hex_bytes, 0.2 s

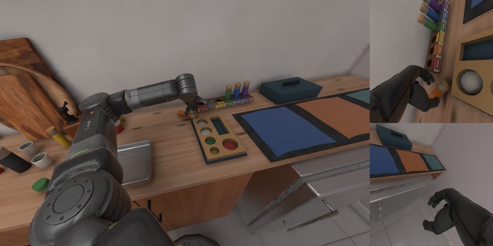R 522 195 -10, 0 100 0, 74 0 67, 42, tips 15 18 124, 23 75 126, 7 75 125, -10 40 66, -22 39 60. L -9 371 520, -32 93 19, -51 0 -86, 40, tips 15 -19 124, 24 -74 126, 6 -74 126, -10 -41 66, -22 -39 59. Base. Head 43 36. Camera 416, -6 65 75, 100 9 0

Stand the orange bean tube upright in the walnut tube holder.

80080080080080080090F8008008008008008008008008008008008008008008008027F885A800800800958800800800800800800800800800800800800800800800800800800800800
